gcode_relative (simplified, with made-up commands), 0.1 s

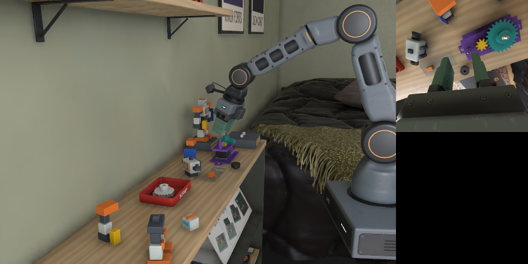R 505 -157 126, 33 -17 -93, -46 -89 -1, 35. Camera 460 1000 414, 10 -96 -25, -99 -10 -2

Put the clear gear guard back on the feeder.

G91 G1 X3.7 Y22.9 Z-1.3 A0.3 B0.7 C1.2 S35.2
